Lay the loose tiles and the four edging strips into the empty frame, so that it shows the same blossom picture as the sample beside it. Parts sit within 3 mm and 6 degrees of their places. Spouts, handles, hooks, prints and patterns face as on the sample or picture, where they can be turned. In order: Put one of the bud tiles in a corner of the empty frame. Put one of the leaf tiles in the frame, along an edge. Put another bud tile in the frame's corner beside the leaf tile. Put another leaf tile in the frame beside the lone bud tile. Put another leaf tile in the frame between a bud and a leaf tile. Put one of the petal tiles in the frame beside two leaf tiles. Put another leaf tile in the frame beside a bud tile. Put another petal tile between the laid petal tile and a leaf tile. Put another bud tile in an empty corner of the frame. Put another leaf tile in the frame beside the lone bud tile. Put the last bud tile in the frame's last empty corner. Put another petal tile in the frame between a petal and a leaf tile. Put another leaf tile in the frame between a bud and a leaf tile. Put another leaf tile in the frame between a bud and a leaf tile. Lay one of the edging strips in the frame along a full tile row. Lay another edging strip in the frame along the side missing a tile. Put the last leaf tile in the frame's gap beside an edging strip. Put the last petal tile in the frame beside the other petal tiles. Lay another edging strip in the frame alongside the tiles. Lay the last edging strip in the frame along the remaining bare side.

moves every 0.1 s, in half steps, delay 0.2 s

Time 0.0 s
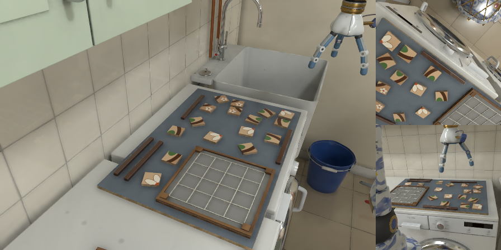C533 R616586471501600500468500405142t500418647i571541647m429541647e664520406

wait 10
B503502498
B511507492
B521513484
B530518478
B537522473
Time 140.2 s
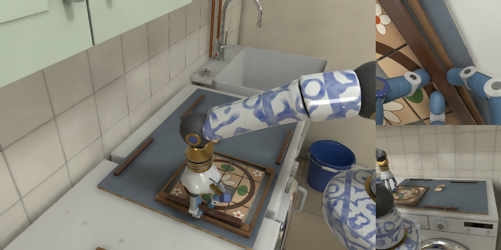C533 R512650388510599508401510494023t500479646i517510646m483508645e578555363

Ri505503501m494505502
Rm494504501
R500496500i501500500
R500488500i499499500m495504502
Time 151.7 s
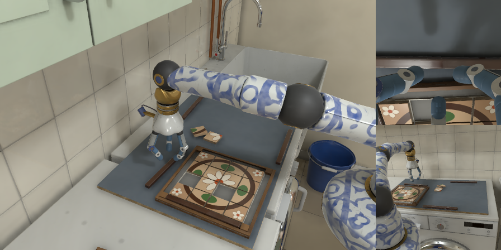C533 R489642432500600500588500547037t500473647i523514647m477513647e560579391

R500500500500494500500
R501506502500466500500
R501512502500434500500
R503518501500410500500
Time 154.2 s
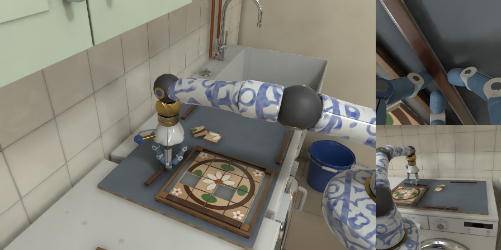C533 R490651432501600500505500600019t500484646i517510647m485507646e560579391

R546502472494488487500
R527508483i496496498
hold
R503500501
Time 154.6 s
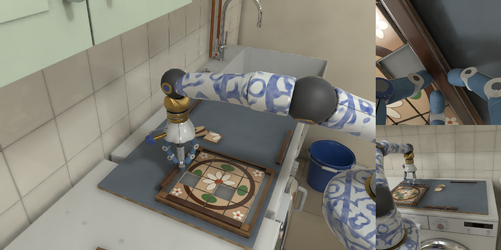C533 R500647426509600496496505600019t500484646i517511647m485507646e563572385

R501500502499500498500
hold
hold
R499504503497500502500
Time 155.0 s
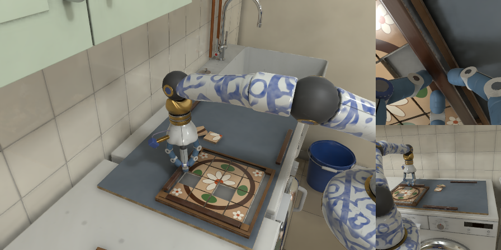C533 R502647425510599495495505600019t500484646i517510647m485507646e563571384

R499510505491502505500
R499510505491502505500
R499508503495500503500
R500506500
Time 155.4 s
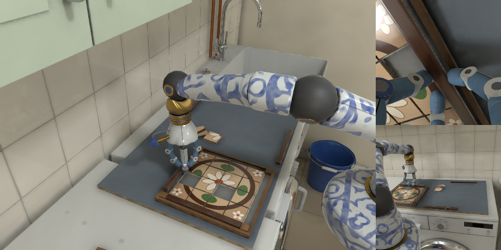C533 R502648426509599492496508600019t500484646i517510647m485507646e563571386

hold
R500500504500498500500m504501499
R501500506t500502499i496497498m503500499
Rt500501500i499499500m501500500
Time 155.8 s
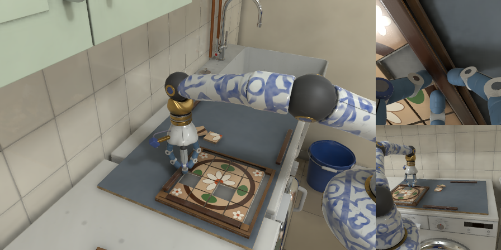C533 R501650426507599490496510599019t500484646i517510647m485507646e563572387

Rt500499500i500501500m499500500
Rt500498500i501501500m498501500
Rt500498500i502501500m498502500
Rt500497500i503502500m498502500
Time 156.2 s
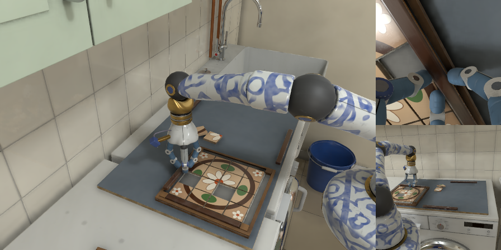C533 R501650427507599490495510599020t500483647i518510647m485507646e563572387

Rt500494500i506503500m495504500
Rt500494500i506503500
R500496500i506503500m496503501
R500488500i501501500
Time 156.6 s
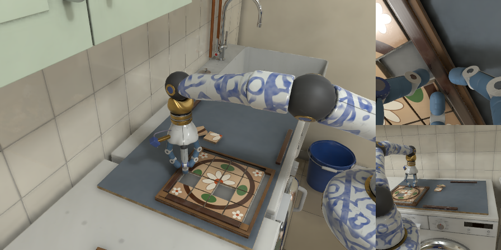C533 R501650427507599490495510599026t500479647i520512647m482509646e562572387

R502478499503522501500t500499500i499499500m498502501e503494486
R502472499507556500500i498499500m499501500e508490474
R501470495510586501500i498499500e510488466
R501470497513602502500e510488463
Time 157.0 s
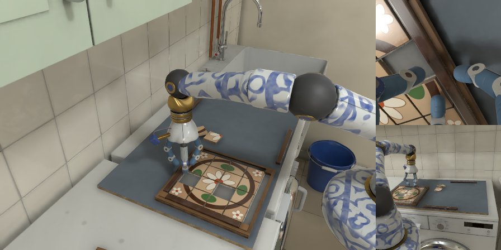C533 R502647427507599491501509600035t500475647i524514647m479512647e563571386

R500474496513602502500e509494462
R500480496511598503500e506502464
R501490497507570500500
R502496499504532500500
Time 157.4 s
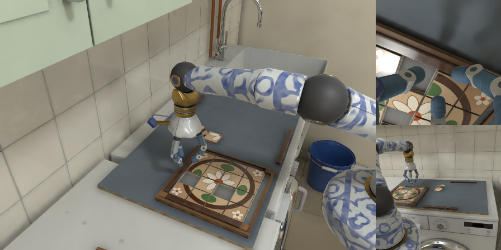C533 R502641426501600497564502577035t500475647i522513647m478512647e565569379

hold
hold
R499500503
R503500520502498499500t500494500i505503500m495503500
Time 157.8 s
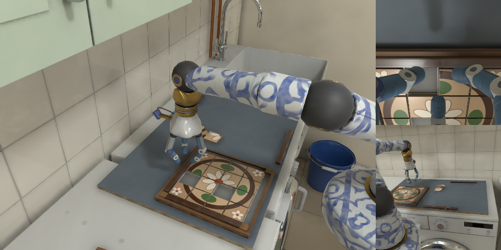C533 R502640426500600500585500552035t500475647i522513647m478512647e565569375

R509502541503494498500t500488500i510506500m490506500
R514502573508490498500
R519500596511488498500t500494500
R521498611512488497500e486512550
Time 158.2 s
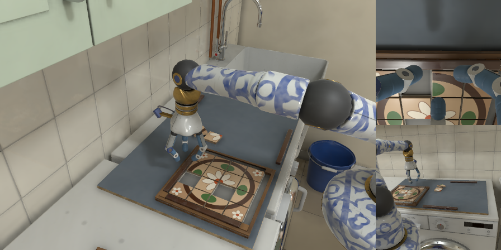C533 R502640430501600502584498554044t500469647i526515647m474515647e565570377

R523500619514486496500e487518555
R523500619514486496500e490516560
R522502618513486499500e492514561
R520508610513488499500
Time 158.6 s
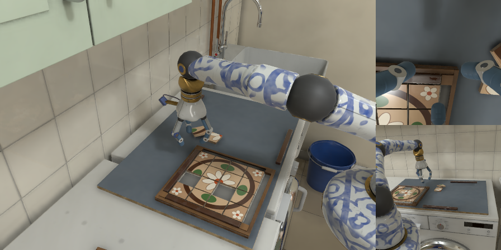C533 R507640453503599510578492561057t500463647i532518647m468518647e562572388

R519520596513488499500
R515532571509492499500
R509538546506496499500
R504528521504498500500
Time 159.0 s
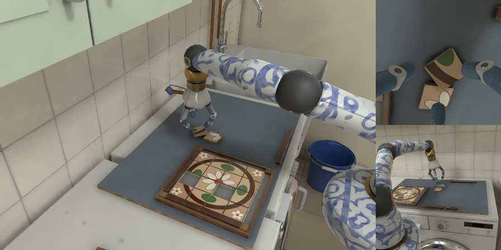C533 R512642476503598519572484568058t500463647i532519647m468518647e561576401

hold
hold
hold
R502504503
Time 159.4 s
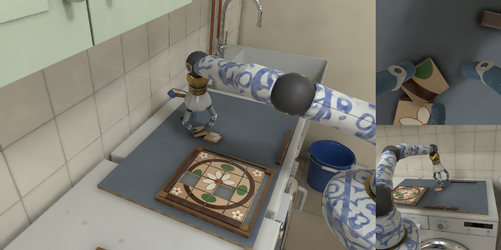C533 R513648483503597522570482569058t500463647i532519647m468518647e560579404

R503510505497500499500
R502512503
R501510502t500503500i497498500m502499500
Rt500509500i492496500m507496500
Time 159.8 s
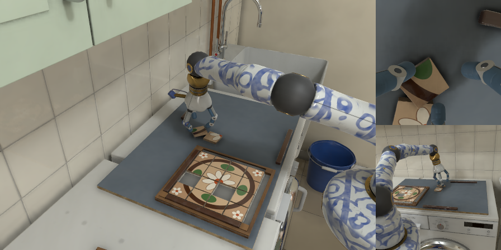C533 R513649483503598522570482569058t500463647i532519647m468518647e560579405

R503502501t500502500i498499500m502499500
Rt500505498i493496498m507496498
Rt500506498i492495497m509495497
Rm508495498
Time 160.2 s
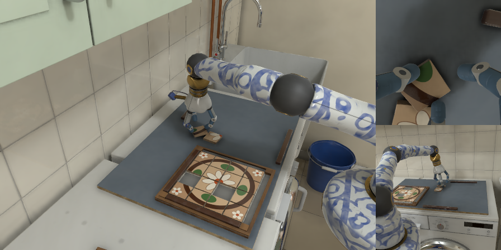C533 R514650483504598521570483569047t500469647i527516647m472516647e560580405

R500500500
hold
hold
R500496500
